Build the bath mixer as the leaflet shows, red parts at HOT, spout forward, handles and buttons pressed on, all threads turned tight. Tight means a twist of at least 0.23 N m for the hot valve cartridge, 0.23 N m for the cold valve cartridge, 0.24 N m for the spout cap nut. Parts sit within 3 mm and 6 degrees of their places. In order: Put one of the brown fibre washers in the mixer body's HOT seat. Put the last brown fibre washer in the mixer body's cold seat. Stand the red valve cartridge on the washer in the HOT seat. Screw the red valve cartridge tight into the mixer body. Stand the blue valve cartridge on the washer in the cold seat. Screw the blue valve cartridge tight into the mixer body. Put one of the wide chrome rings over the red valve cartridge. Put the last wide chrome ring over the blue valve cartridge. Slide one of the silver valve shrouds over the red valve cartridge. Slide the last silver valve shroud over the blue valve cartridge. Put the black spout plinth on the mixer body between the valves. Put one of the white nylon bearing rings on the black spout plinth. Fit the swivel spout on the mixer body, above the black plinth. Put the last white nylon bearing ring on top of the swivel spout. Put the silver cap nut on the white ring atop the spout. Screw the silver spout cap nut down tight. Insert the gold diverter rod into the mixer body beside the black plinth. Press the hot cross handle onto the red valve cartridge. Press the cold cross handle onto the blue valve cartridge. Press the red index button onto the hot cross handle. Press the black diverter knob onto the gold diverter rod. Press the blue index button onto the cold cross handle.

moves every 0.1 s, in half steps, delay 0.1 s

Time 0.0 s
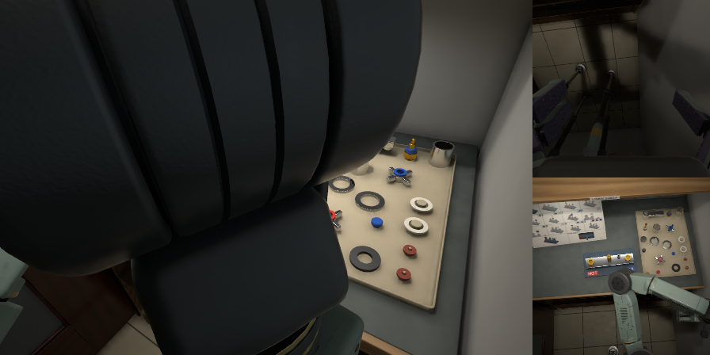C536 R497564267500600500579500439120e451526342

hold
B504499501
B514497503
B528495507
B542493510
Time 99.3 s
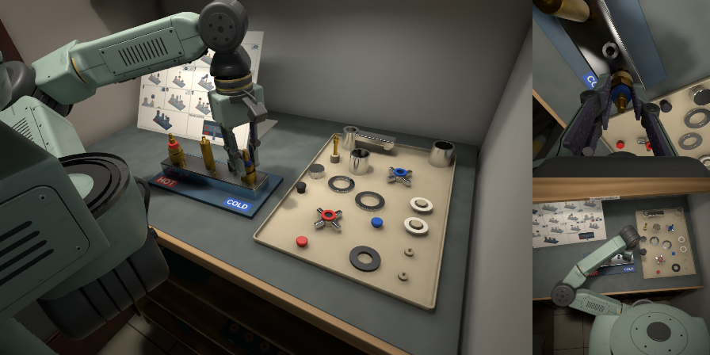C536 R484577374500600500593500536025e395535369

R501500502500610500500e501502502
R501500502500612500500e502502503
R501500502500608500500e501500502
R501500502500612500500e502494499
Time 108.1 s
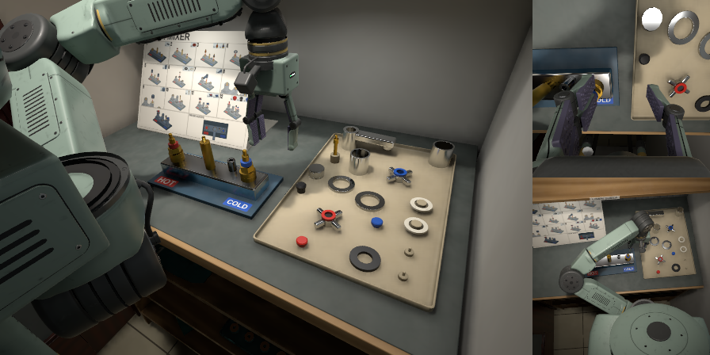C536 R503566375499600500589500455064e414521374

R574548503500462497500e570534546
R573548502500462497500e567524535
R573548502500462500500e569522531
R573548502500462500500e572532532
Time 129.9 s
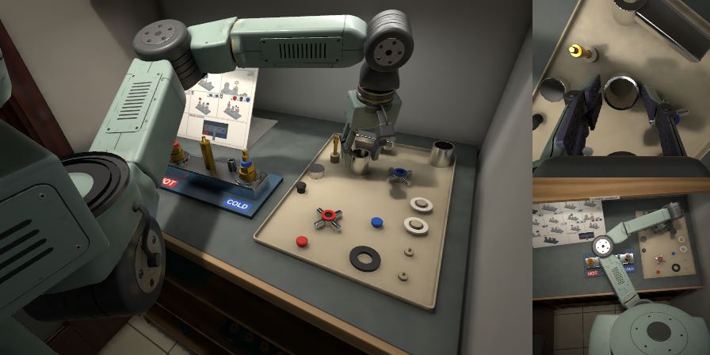C536 R545586387499597524600500504051e456528386

hold
hold
hold
hold
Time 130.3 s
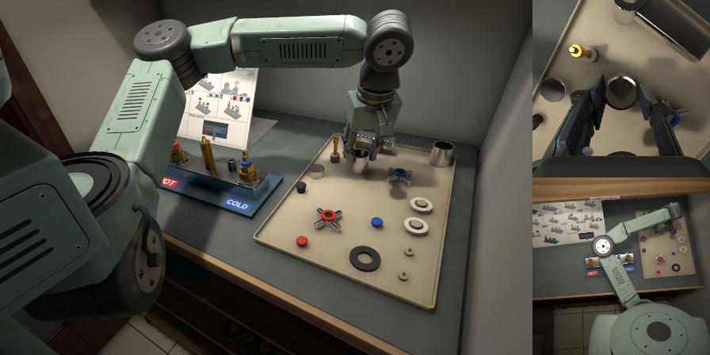C536 R545586387499597524600500504041e456528386

hold
hold
hold
hold
R494484502
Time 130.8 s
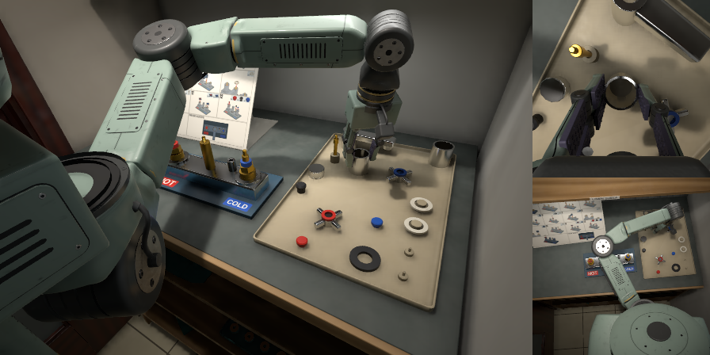C536 R545586387499597524600500504040e456528386

R486470501
R467462502
R446462504
R421462510
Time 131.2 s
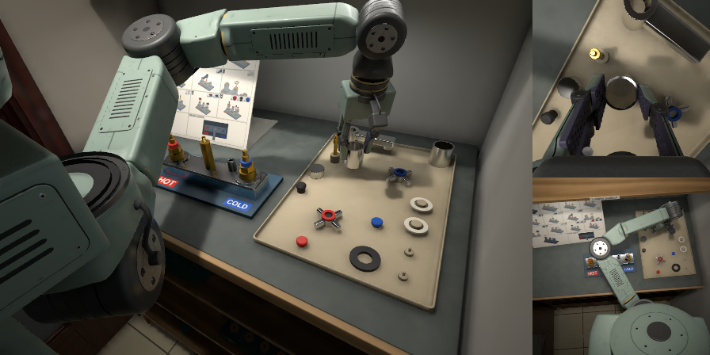C536 R538579388500597524600499504040e449525384

R402464511
R392466511
R391466509
R391466509
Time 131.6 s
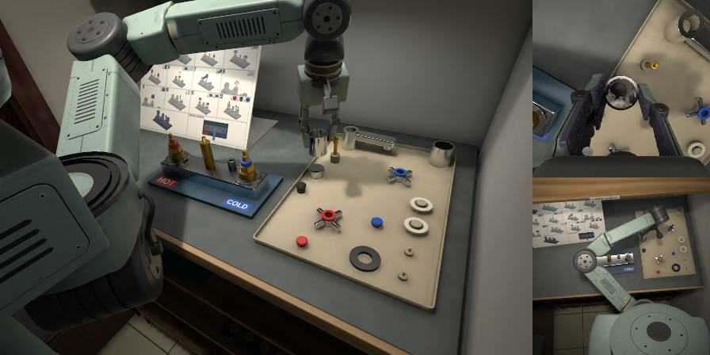C536 R516571390500597524600499504040e427523381

R389466511
R388466512
R389466511
R389466511
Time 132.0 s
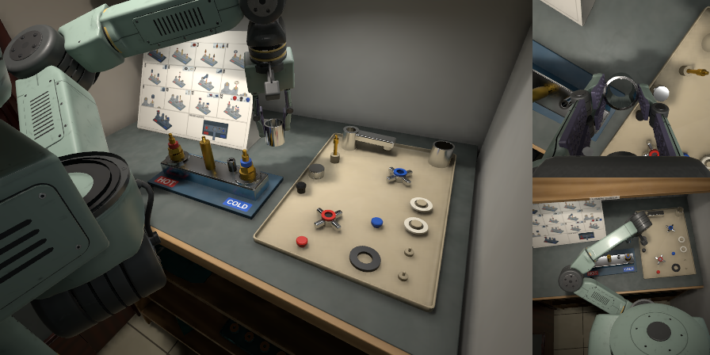C536 R493564392500597524600499504040e405526372

R389466511
R389466511e418508434
R389468511e423496420
R388470512e426502418
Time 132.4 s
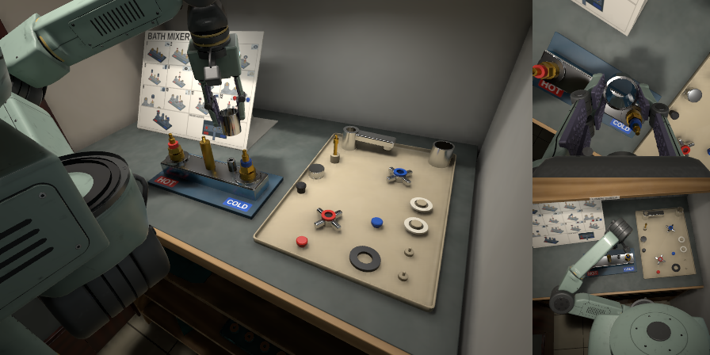C536 R470557394500597524600499504040e387528358

R389474511e435498413
R399478511e450498423
R410480508e461496429
R430490506e471492439
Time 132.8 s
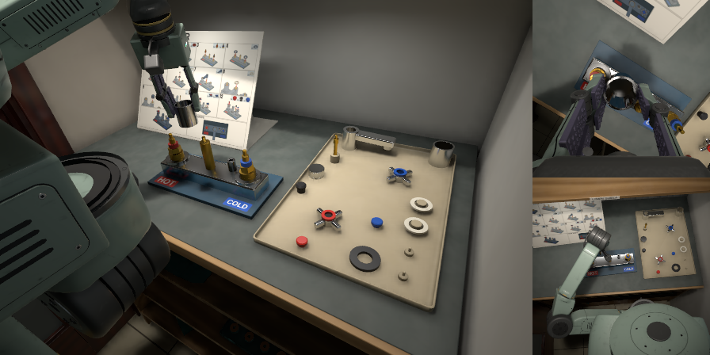C536 R448552396500597524600499504040e376528341

R447500506e479496454
R468512503e485508476
R482520503e490514490
R494516502
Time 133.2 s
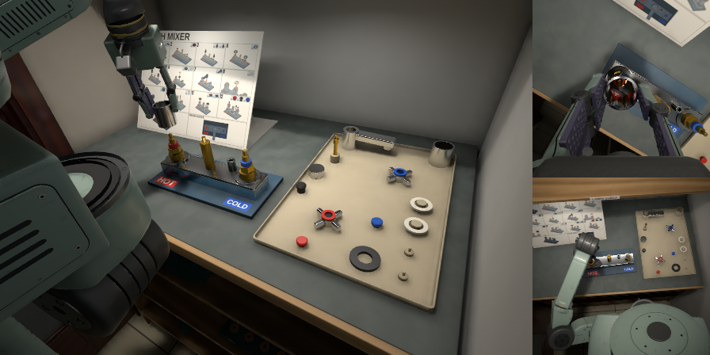C536 R440554397499597524600500504040e372529335

hold
hold
hold
R500506500
R500514500
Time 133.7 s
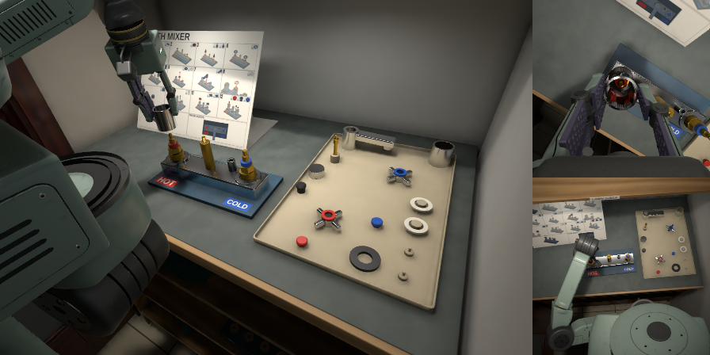C536 R440555397499597524600500504040e372530335

R500526500
R502536499
R502540499
R500538500
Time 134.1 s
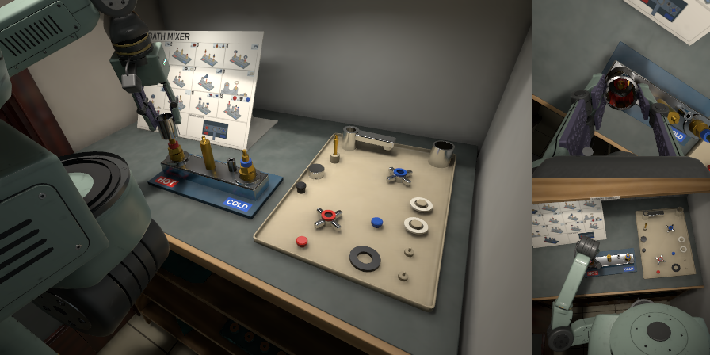C536 R440562397499597524600500504040e370534335

R498526501
R500518500
R500514500
R500514500
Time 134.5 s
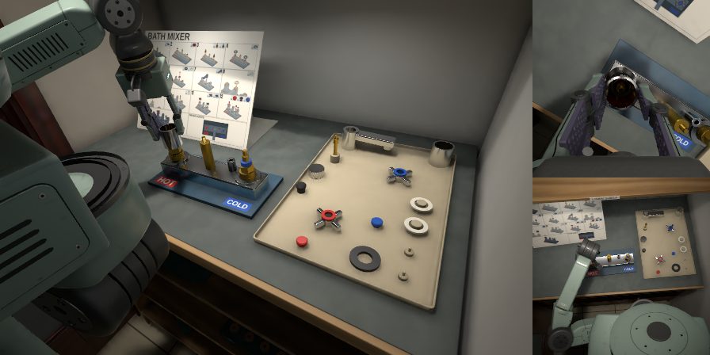C536 R440567397499597524600500504040e369536335

R500518500
R502526499
R502528499
R500524500
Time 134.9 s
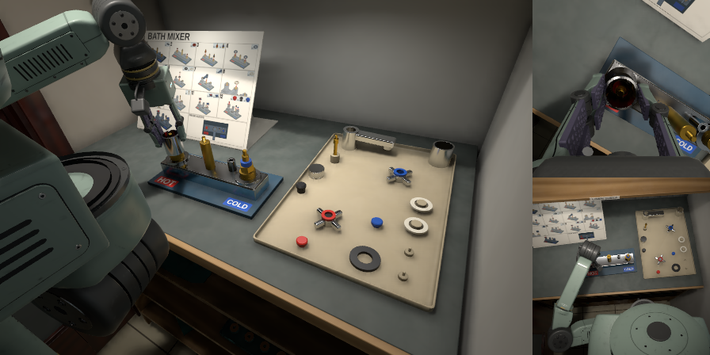C536 R440572397499597524600500504040e369539335

R500514500
R500508500
hold
hold
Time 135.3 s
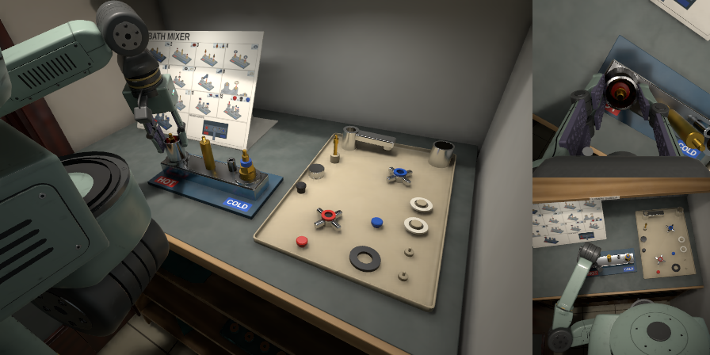C536 R440574397499597524600500504040e368540334

hold
R500500500500500500510
R500500500500500500509
hold
hold
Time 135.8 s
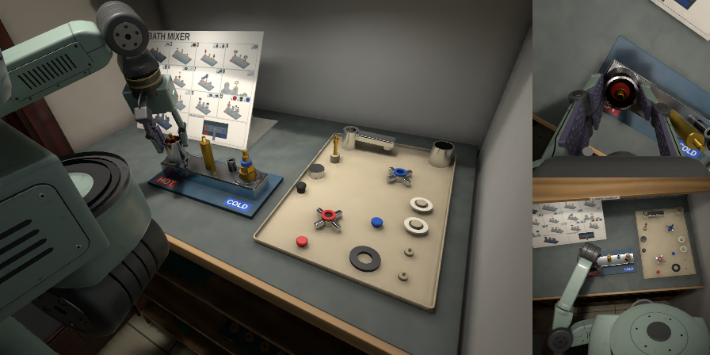C536 R440574397499597524600500504049e368540334

R500492500
R500478500
R503462500500502500500
R507448500500504500500
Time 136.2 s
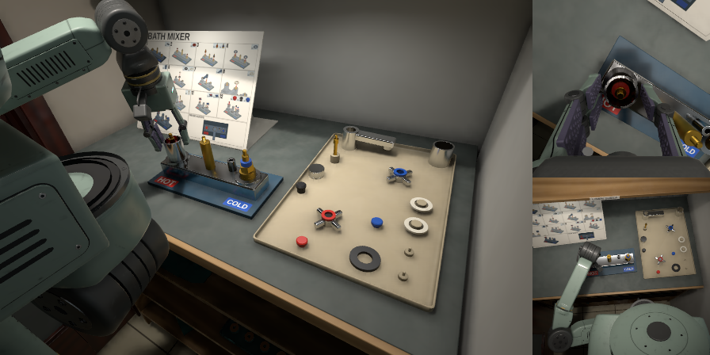C536 R440571397499597524600500504049e369538335

R519448499500506500500e514466509
R532460497500506500500
R553476499503506500500
R576488497503508500500
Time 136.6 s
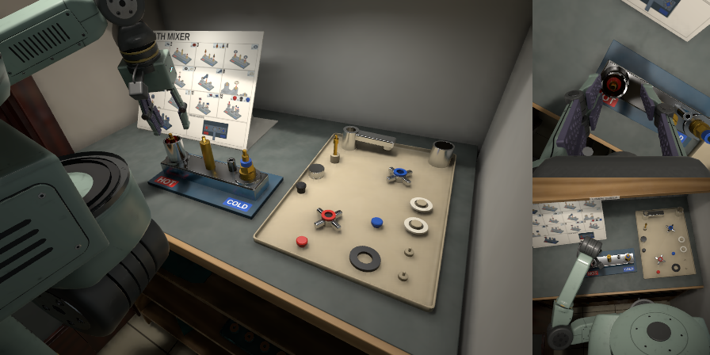C536 R445562397500597524600500500049e373531339

R595494496503510500500
R604498494502510499500
R607500495502510499500e560482573
R611506494502510499500e568496584
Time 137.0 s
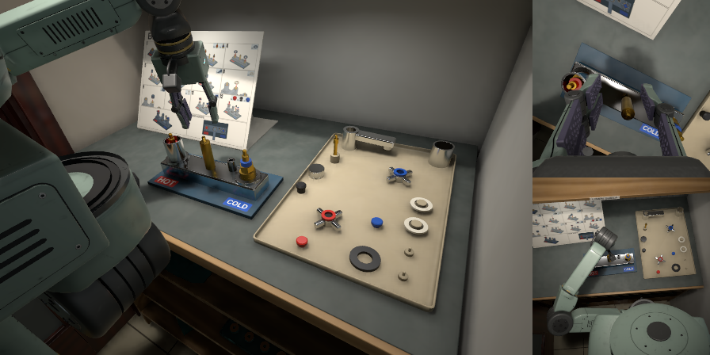C536 R465561396502597526600500493049e384525352

R611510494503510498500e574492575
R609512493503510498500
R607512495504512499500e582496566
R610512495503512498500e589512572
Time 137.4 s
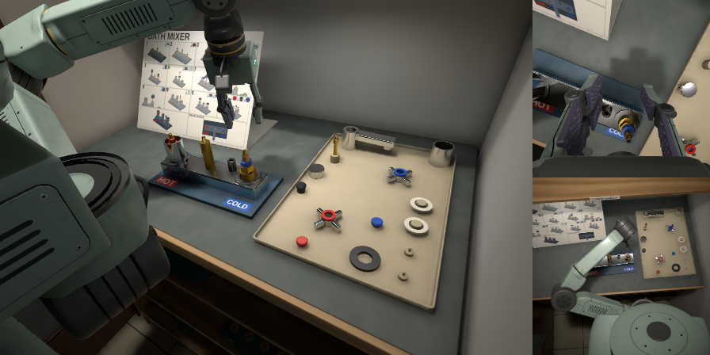C536 R489562394504596528599500486049e401523367

R610514495503510498500e593506561
R609514493502510499500
R606514493503510498500e596508544
R605514496503510498500e597524546
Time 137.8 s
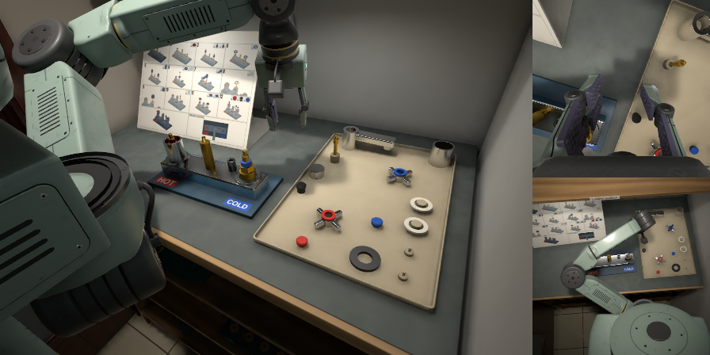C536 R512565393506596529598500478049e422524379

R598522496503510498500e590522536
R591534496503510498500
R593540495503510498500
R598538496502512499500
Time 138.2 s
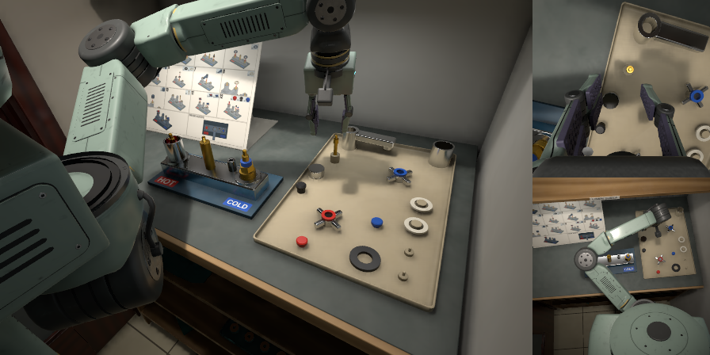C536 R533571392509595530596500472049e441527385

R601530496503512498500
R605522496503510498500
R610516495503510498500
R608510496503510498500
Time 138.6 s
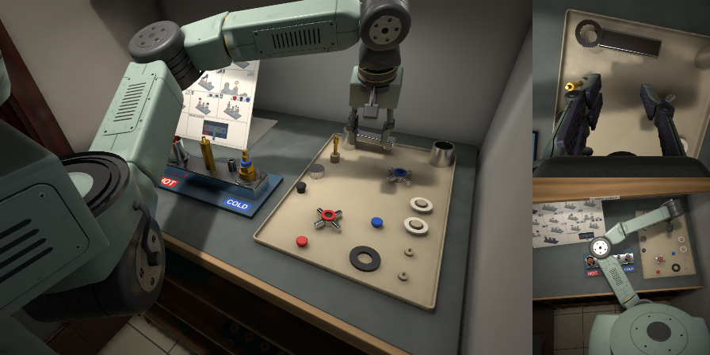C536 R555577390511595531593500464049e462529385

R607504495503512498500
R604500497503510498500
R594498497502510496500
R576500500502508496500
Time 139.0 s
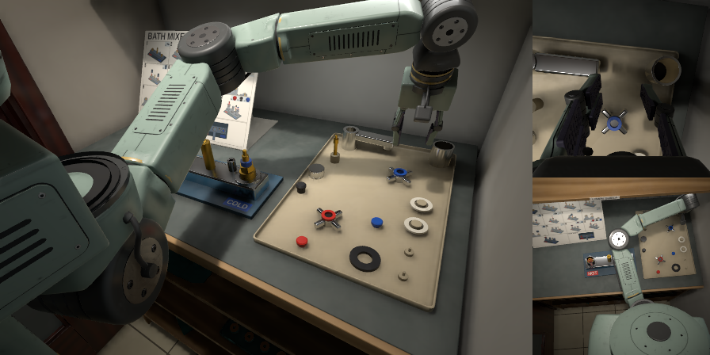C536 R578578389514594531591501457049e482531381

R559498500502506496500
R540500501502504499500
R521500502
R508500501502502499500
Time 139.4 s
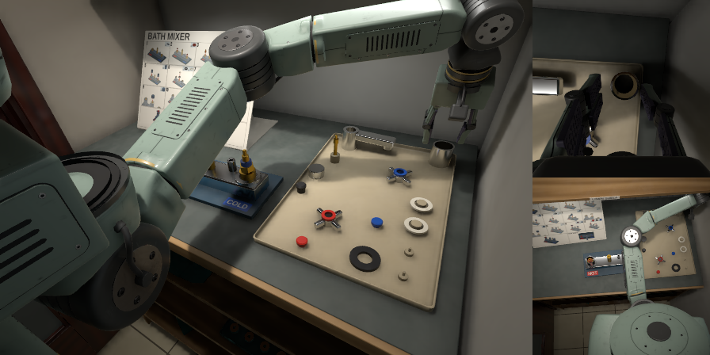C536 R589578388516594531589500454049e490532377

hold
hold
R500510503
R500524503
